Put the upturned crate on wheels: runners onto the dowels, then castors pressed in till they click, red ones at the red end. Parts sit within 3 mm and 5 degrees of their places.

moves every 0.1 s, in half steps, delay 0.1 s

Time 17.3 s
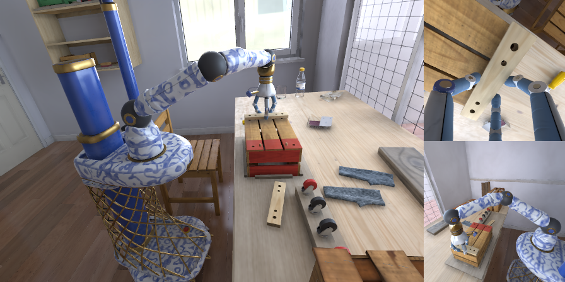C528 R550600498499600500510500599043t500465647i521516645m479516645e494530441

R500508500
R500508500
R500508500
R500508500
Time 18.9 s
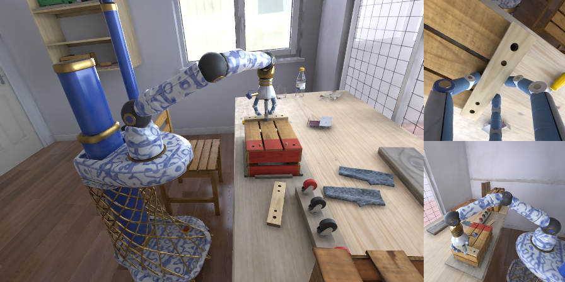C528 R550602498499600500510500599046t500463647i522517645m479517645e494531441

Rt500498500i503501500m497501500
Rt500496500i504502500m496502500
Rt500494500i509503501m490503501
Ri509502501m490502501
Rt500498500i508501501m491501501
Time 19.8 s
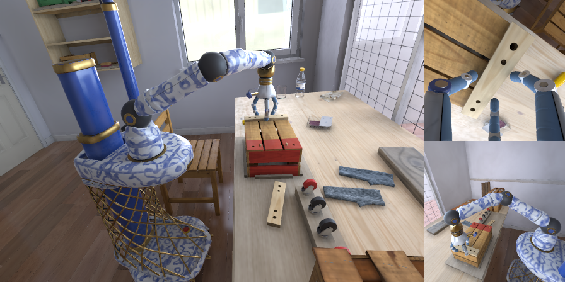C528 R550598498499600500510500600066t500458647i535520647m465520647e493529441

R494434456500482500500m496502500
R491448428500478500500
R488472409500474500500e475480427
R488492397500472502500e473490417
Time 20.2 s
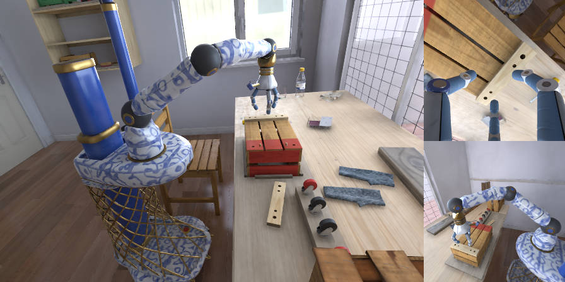C528 R548588485500600500494500600073t500455647i539522647m462522647e488523431

R487502393500470502500e469494418
R485506395500468502500e466496423
R485510395500466500500e464502425
R488512397500466500500e465506429
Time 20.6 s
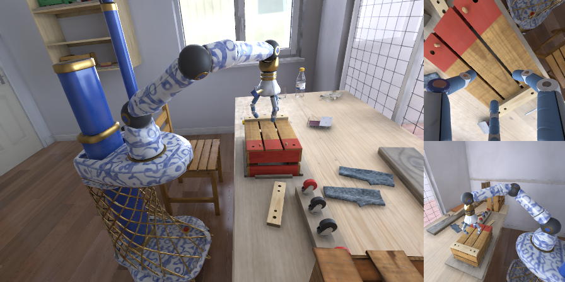C528 R545589462500600501471499596073t500455647i539522647m462522647e480522413

R485512395498466502500e464510433
R485512395498466502500e462512438
R487512395500466500500e461514440
R485512395500466500500e459516442
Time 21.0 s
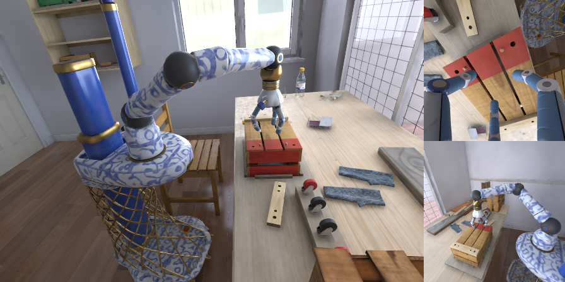C528 R542592439500600501447500585074t500455647i539522647m461522647e472525399

R485512395500466500500e462518448
R486514399500466502500e463520452
R486518397498466502500e466522455
R486526399498466500500e466526457
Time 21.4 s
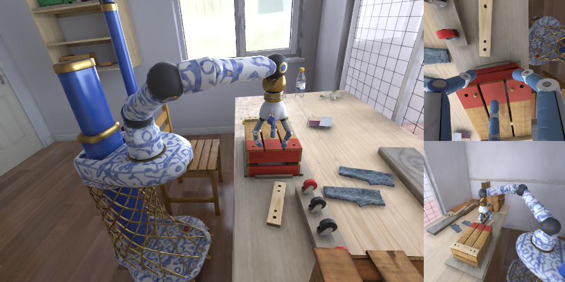C528 R539595417500600501428499569074t500455647i539522647m461522647e463529388

R487536403500468500500e469532461
R489554413500470500500e475540464
R491570426500470500500e482546467
R492578445500472500500e489544473
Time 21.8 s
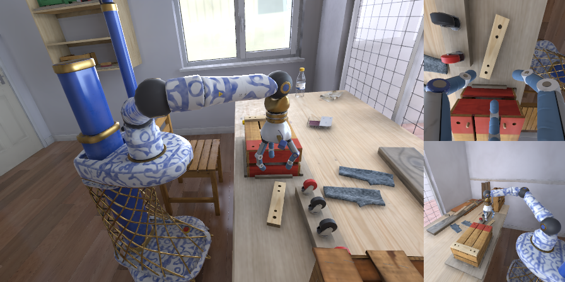C528 R537606398500600502413499550074t500455647i539522647m461522647e458538380

R495580462498476500500e495544481
R496574480498482500500e500540486
R499564492500486498500e498534488
R497548496
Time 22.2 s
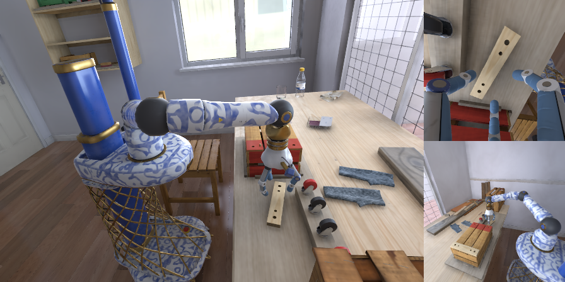C528 R536622392500600501407499537074t500455647i539522647m461522647e457546377

R498536498
R500520500
R500506502
hold
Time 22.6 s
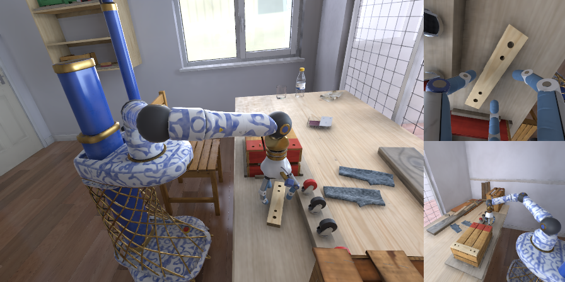C528 R536627392500600501407500536074t500455647i539522647m461522647e458549376

hold
R500516498
R500532498
R500534498
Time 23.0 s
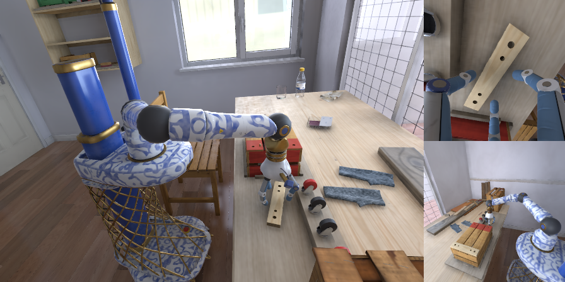C528 R536630392500600501407500536074t500455647i539522647m461522647e458550376

R498524500
R500512500
R500504500
hold
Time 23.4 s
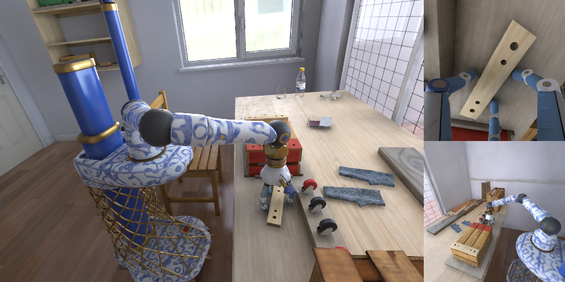C528 R536634392500600501407500537074t500455647i539522647m461522647e458552376

hold
Rt500503500i497499500m502499500
Rt500505500i496498500m504498500
Rt500505500i496498500
Rt500505500i496497500m504497500
Rt500505500i496497500m504497500
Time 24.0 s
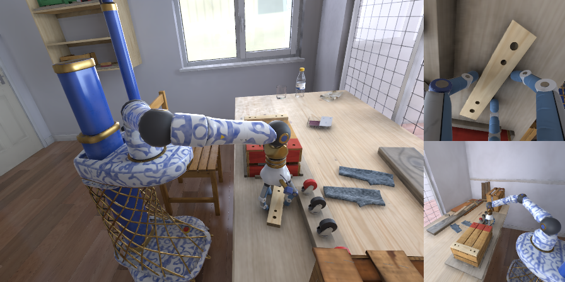C528 R536634392500600501407500537065t500460647i535520647m465520647e458552376

Rt500506500i495497500m504497500
Rt500506500i495498500m505498500
Rt500502500i495498500m505498500
Rt500500499i500499500m505497500
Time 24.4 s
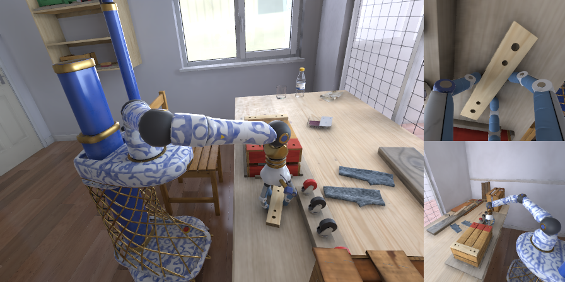C528 R536634392500600501407500537055t500465647i530518647m469518647e458552376

Rt500503499i499498499m501499499
Rt500507498i495496498m504497498
Rt500511497i490494497m507495497
R500498500t500512497i489493497m509493497
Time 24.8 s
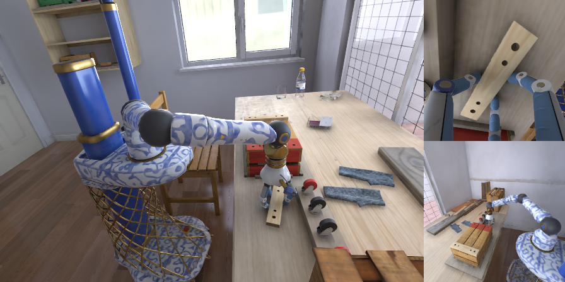C528 R536634392500600501407500537051t500465646i527517646m472518646e458552376

R500488500i492493497
R500478500i496493498m505492498e500496500
R500460500i497492498e496486501
R502444502i498492498m503492498e494476503
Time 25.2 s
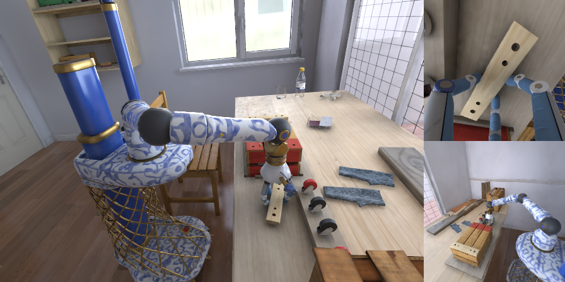C528 R536629392500600501407500536046t500466647i524517645m476517645e458550376

R504440509500510500500
R507442515500522500500i494494498m506494498
R509450519500530500500
R509458517500536500500
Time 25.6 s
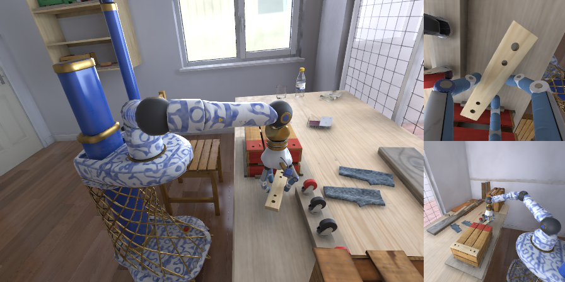C528 R537617395501600501413500549045t500466647i523517645m477517645e458543378

R509466517500538502500
R509470517500538502500
R509472517500538500500i497493498m503493498e508486511
R507472519500538500500
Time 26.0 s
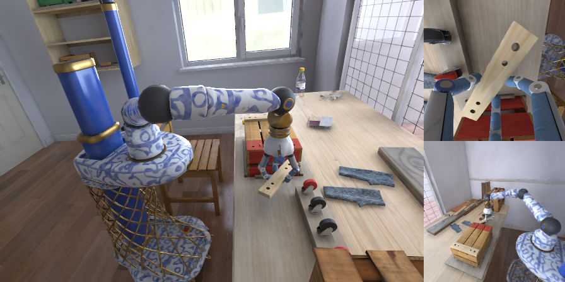C528 R539610398500600501430499571044t500466647i522517645m478517645e460538381

R507472517500538500500
R507474517500538500500
R509474517500538500500
R509472519500538500500
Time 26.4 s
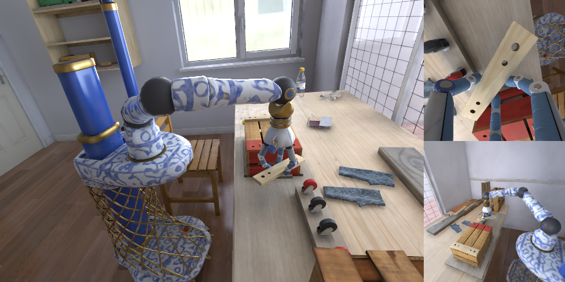C528 R541605402500600501453499589044t500466647i522517645m478517645e462534384

R509474519500536500500
R509474519500536500500e508490513
R510474521500538500500
R510472521500538500500
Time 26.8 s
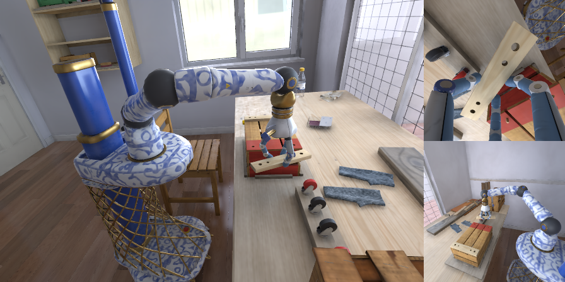C528 R543599406500600501480499598044t500466647i522517645m478517645e464531388

R510470523500538500500
R510470525500536500500
R510478523500530500500
R510486521500520500500
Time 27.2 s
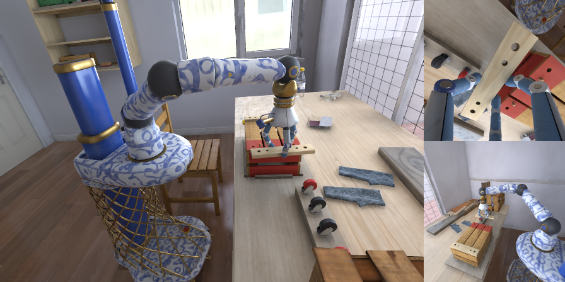C528 R545593411500600501505499600044t500466647i522517645m478517645e466526392

R506494513500510500500
hold
hold
hold
R498502525
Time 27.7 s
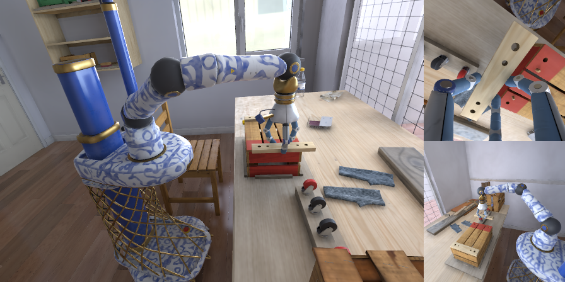C528 R546593413500600501510499599044t500466647i522517645m478517645e467526393

R497504553500500498500
R495506574e511492516
R494508580e516496520
R495510572500502500500e518496521
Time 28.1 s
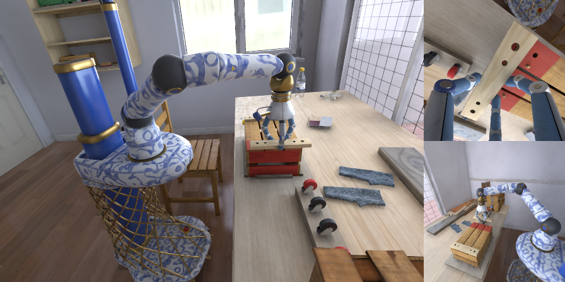C528 R545594425500600501510499599044t500466647i522517645m478517645e470524397

R494514558e515498518
R496518533500500500500
R499518516
R499510506
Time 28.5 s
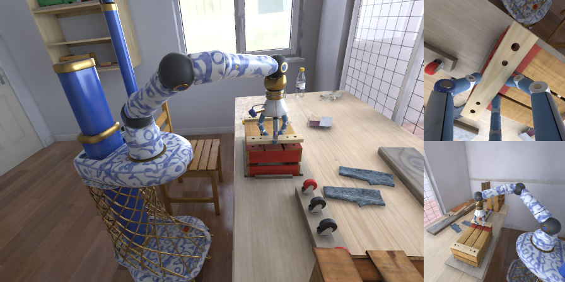C528 R544597435500600500511500599044t500465647i522517645m478517645e472524400

hold
hold
hold
R500502498
R500504498
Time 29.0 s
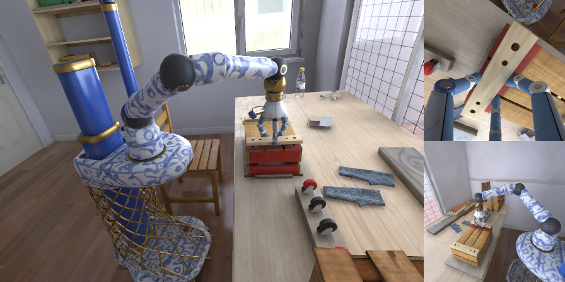C528 R544599436500600500511500599044t500465647i522517645m478517645e472525399

R500506500500498502500
R500506500
R500508500
R500508500
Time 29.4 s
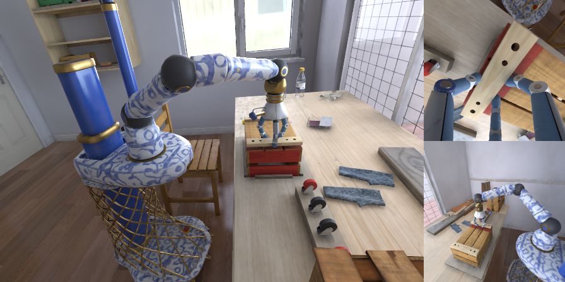C528 R544600435499600500510500600044t500465647i522517645m478517645e473526399

R500508500
R500508500
R500508500
R500508500
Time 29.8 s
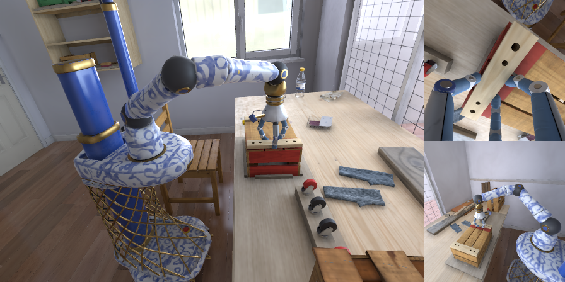C528 R544602436499600501510500600044t500466647i522517645m478517645e473526399

R500506500
hold
R500500500
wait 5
Rt500505499i498497499m502497499
Rt500499500i499500500m501500500
Ri501500500m499500500
Rt500498500i502500500m498500500
